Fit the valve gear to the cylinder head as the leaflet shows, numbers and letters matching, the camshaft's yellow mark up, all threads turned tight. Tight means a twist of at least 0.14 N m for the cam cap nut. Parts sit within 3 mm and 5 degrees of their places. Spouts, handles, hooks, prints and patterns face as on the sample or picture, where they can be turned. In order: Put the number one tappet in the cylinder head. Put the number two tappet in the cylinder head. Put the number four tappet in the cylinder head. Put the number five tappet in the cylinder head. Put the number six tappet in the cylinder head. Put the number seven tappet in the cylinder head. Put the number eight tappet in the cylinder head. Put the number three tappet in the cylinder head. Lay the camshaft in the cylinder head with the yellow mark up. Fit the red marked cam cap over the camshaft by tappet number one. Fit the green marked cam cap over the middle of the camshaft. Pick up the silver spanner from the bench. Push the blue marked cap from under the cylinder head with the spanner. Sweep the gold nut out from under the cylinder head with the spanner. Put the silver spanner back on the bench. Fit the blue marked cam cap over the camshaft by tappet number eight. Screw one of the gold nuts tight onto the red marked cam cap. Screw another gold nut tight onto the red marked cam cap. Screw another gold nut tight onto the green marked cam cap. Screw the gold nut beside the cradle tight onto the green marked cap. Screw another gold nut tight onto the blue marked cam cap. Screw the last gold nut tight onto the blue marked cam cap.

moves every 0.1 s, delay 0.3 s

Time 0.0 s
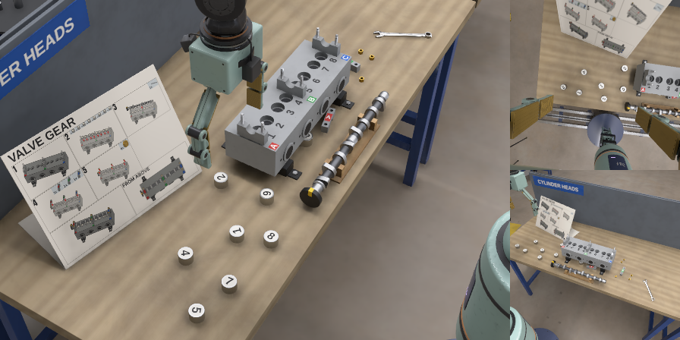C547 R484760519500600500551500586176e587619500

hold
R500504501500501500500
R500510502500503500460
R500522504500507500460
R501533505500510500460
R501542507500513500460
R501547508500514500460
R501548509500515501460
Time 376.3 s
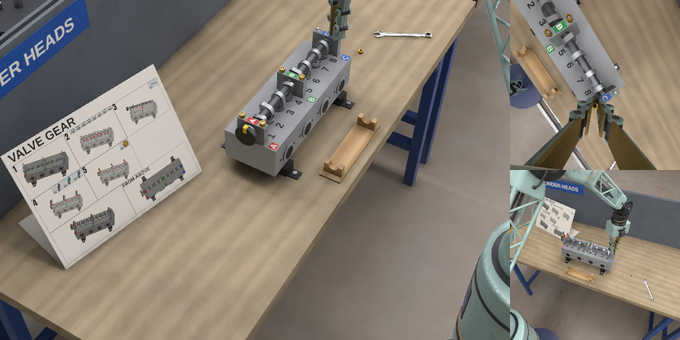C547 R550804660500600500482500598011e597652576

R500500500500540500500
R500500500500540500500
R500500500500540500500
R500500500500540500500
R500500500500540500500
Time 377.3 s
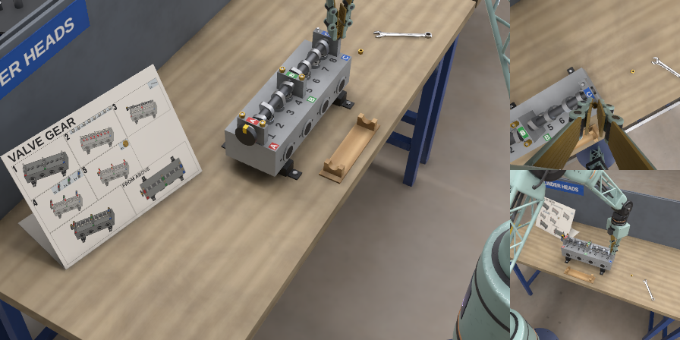C547 R550805660500600500598500521011e597652576

R500500500500540500500
R500500500500540500500
R500500500500540500500
R500500500500540500500
R499500500500540500500
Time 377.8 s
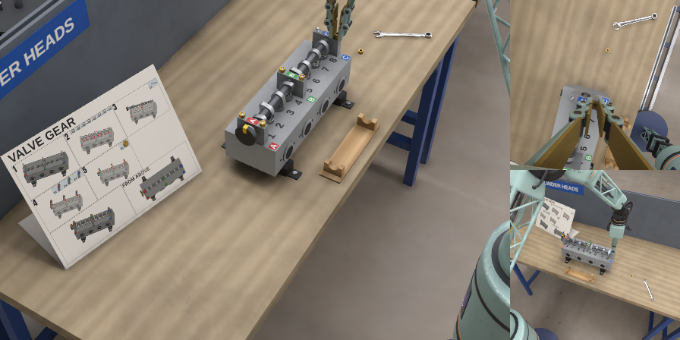C547 R550805660500600500585500447011e597652576

R499500500500541500500
R500500500500540500500
R500500500500540500500
R500500500500540500500
R499500500500540500500
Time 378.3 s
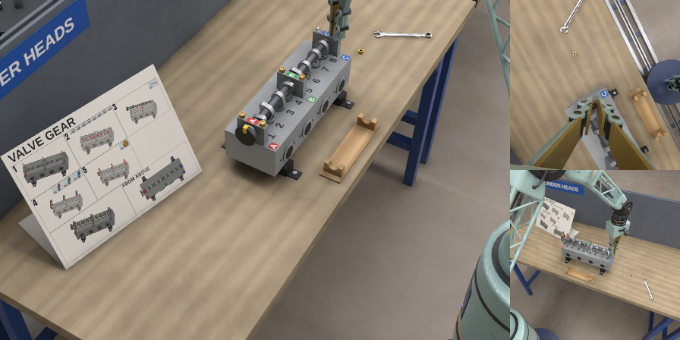C547 R550805660500600500523500403011e597652576

R499500500500540500500
R500500500500540500500
R500500501500539500500
R500500500500526500500
R499500500500510500500
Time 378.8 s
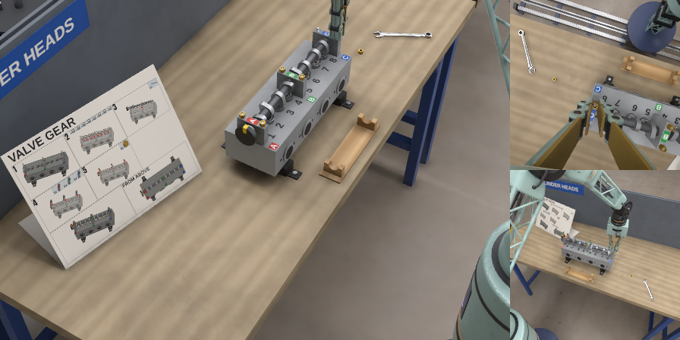C547 R550805660500600500449500414011e597652576

R499500500500502500500
hold
R500500501500500500510
R500500501500497500508
R500500500500493500500
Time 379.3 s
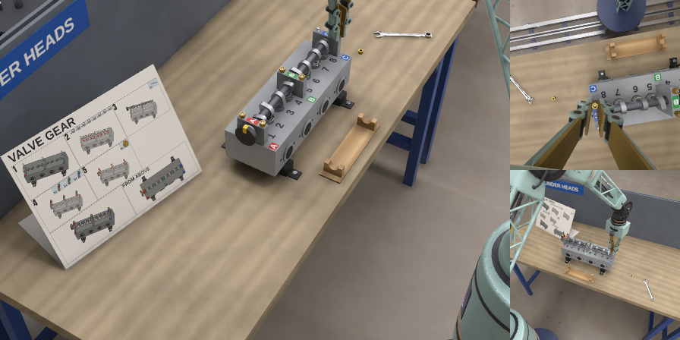C547 R550805660500600500425500434011e597652576

R500500500500482500500
R500500500500469500500
R500500500500461500500
R500500500500460500500
R500500500500460500500
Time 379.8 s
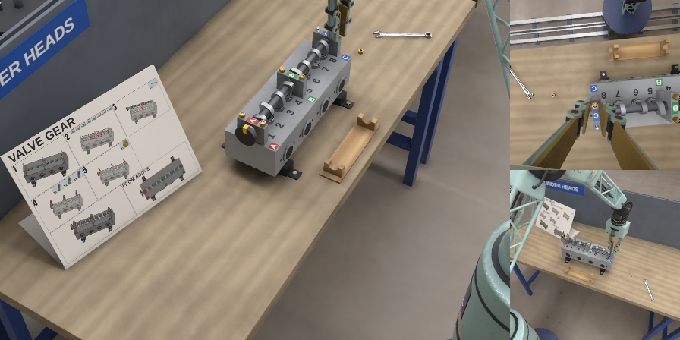C547 R550805660500600500439500421020e597652576

R500500500500460500500
R500500500500461500500
R500500500500461500500
R500500500500460500500
R500500500500460500500
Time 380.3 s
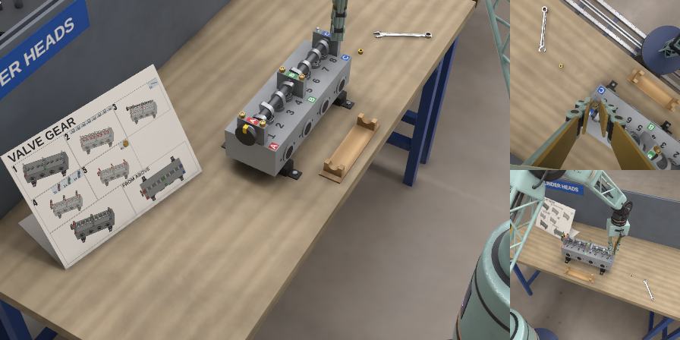C547 R550805660500600500511500401020e597652576

R500500500500460500500
R500500500500460500500
R500500500500461500500
R500500500500461500500
R500500500500460499500
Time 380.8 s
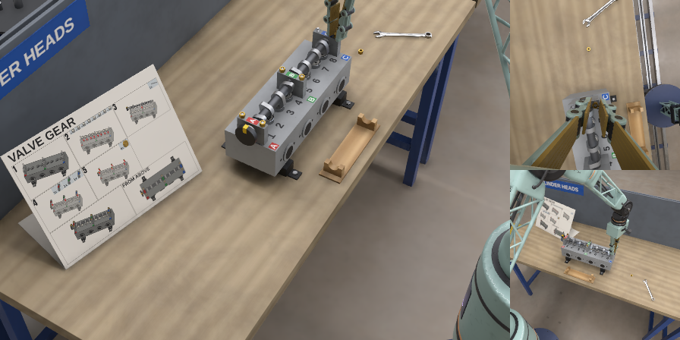C547 R550805660500600500577500436020e597651576

R500500500500460499500
R500500500500460500500
R500500500500460500500
R500499500500461500500
R500500500500461500500
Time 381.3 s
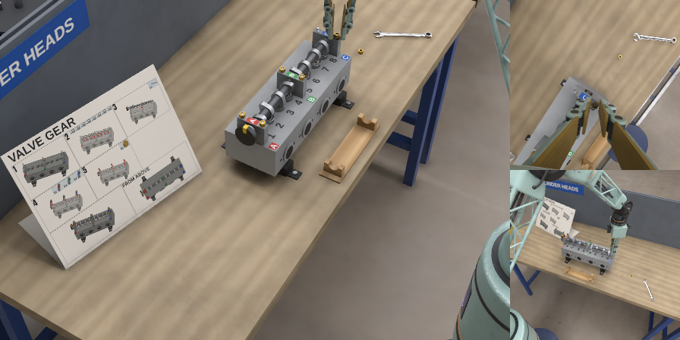C547 R550805660500600500600500507020e597652576

R501500500500461500500
R500500500500460500500
R499500500500460500500
R500500500500460500500
R500500500500460500500
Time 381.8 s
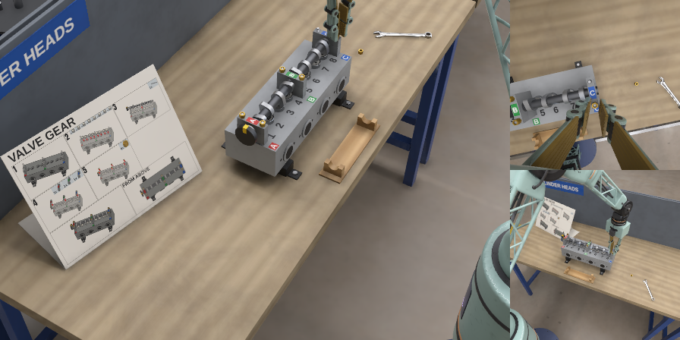C547 R550805660500600500567500574020e597652576

R500499500500460500500
R500500500500460500500
R500500500500460500500
R500500500500461500500
R500500500500461500500
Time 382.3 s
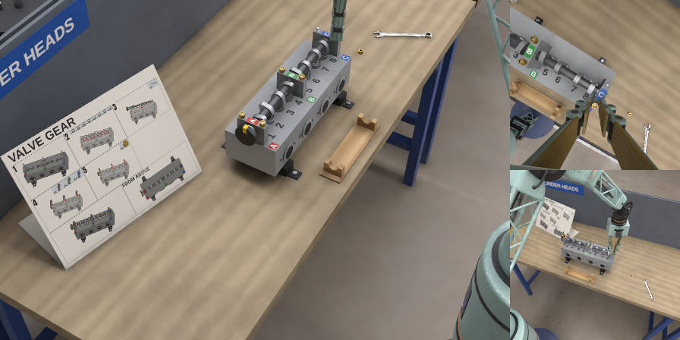C547 R550804660500600500497500600020e597652576

R500500500500460500500
R500500500500460500500
R500500500500460500500
R500500500500465500480
R500500500500478500500
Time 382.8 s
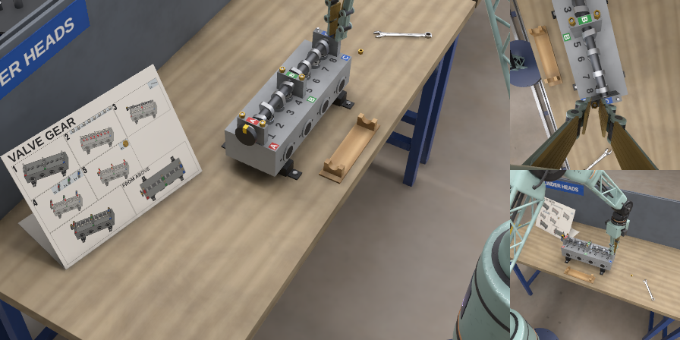C547 R550804660500600500429500570020e597652576

R500500500500490500500
R500500500500500500500
R500500500500510500500
R500500500500524500500
R500500500500536500500
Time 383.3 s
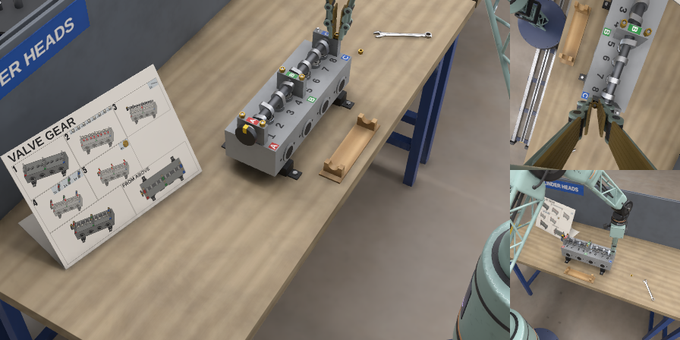C547 R550804660500600500406500533012e597652576

R500500500500540500500
R500500500500540500500
R500500500500540500500
R500500500500540500500
R500500500500540500500
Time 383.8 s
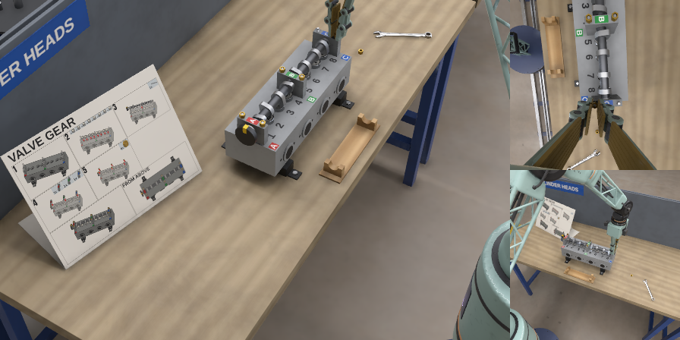C547 R550804660500600500438500578011e597652576

R500500500500540500500
R500500500500540500500
R500500500500540500500
R500500500500540500500
R500500500500540500500
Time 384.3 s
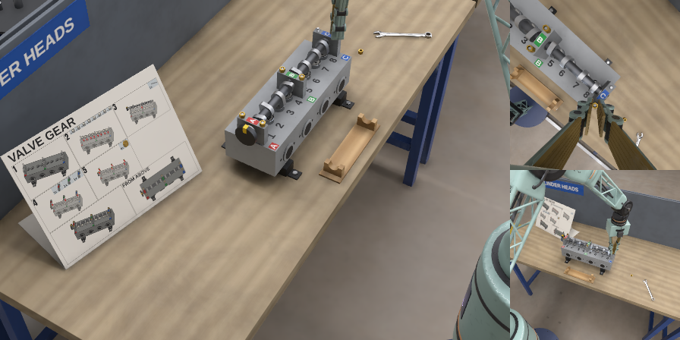C547 R550804660500600500510500600011e597652576

R500500500500540500500
R500500500500541500500
R500500500500540500500
R500500500500540500500
R500500500500540500500
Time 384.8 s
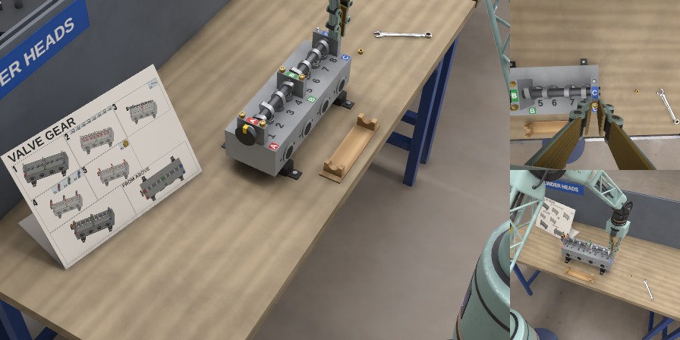C547 R550804660500600500571500570011e597652576

R500500500500540500500
R500500500500540500500
R500500500500540500500
R500500500500541500500
R500500500500540500500
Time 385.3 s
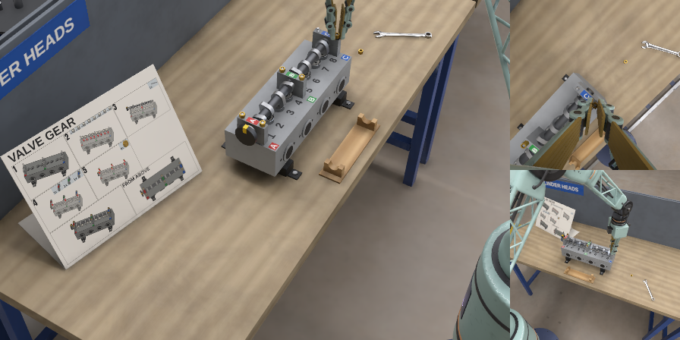C547 R550805660500600500600500493011e597652576

R500500500500540500500
R500500500500540500500
R500500500500540500500
R500500500500540500500
R500500500500540500500
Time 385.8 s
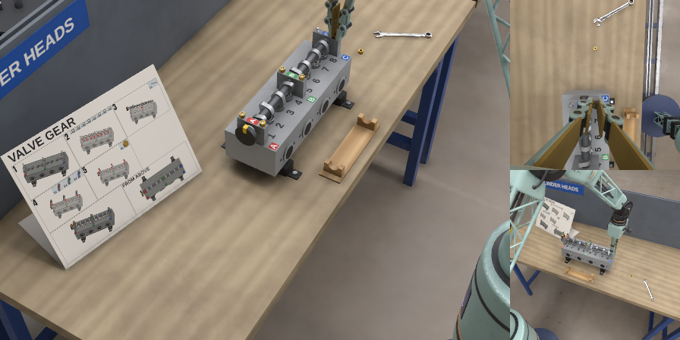C547 R550805660500600500567500425011e597652576

R500500500500540500500
R499500500500540500500
R499500500500541500500
R500500500500540500500
R500500500500540500500
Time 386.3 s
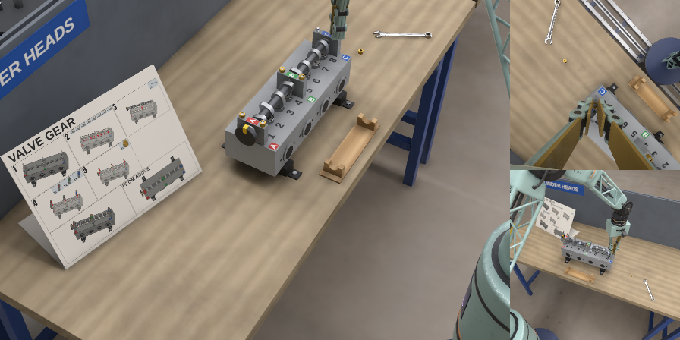C547 R550805660500600500496500400011e597652576

R500500500500540500500
R500500500500530500500
R500500500500513500500
hold
hold
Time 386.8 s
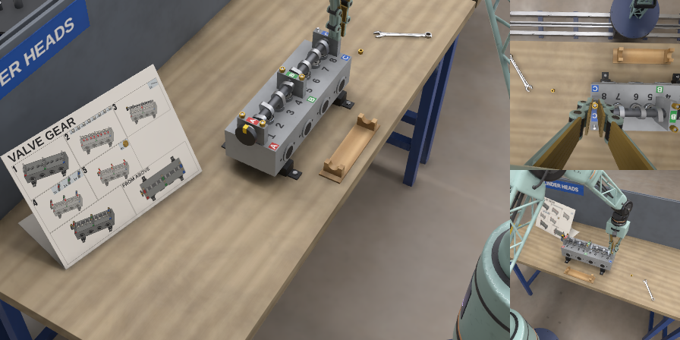C547 R550805660500600500429500430011e597652576

R499500500500497500510
R500500500500492500508
R500500500500479500500
R500500500500466500500
R500500500500461500500
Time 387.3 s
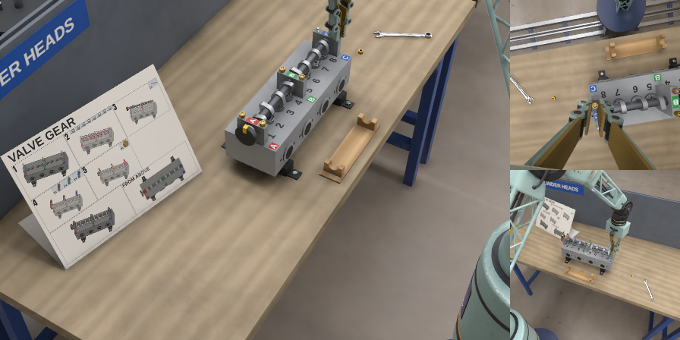C547 R550805660500600500427500432016e597652576

R500500500500460500500
R500500500500460500500
R500500500500460500500
R500500500500460500500
R500500500500461500500
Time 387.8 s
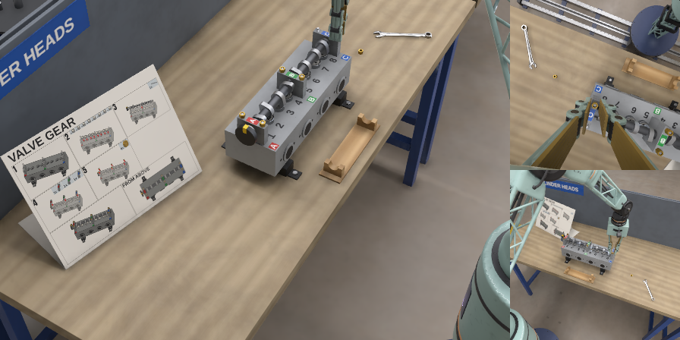C547 R550805660500600500484500401020e597652576

R500500500500461500500
R500500500500460500500
R500499500500460500500
R500500500500460500500
R500500500500461500500
